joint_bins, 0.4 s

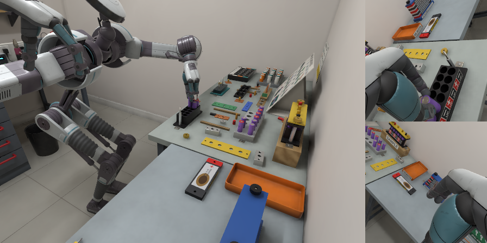R joints 147 112 -54 126 -73 102 -162, 341 -542 1161, 1 0 -100, 100 1 1, 119, tips 21 -14 152, 30 130 154, 6 130 155. L joints 112 42 -68 129 72 -73 25, 590 -25 901, 2 0 -100, -51 86 -1, 5, tips 22 -40 153, 24 -75 155, 9 -56 79. Torso joints 271. Base. Camera 733 -971 1296, -16 86 -49, 98 20 2

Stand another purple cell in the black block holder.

128 128 128 128 128 128 128 255 128 128 128 128 128 128 128 128 128 125 128 127 128 124 130 128 0 128 128 128 128 128 128 128 128 128 128 128 128 128
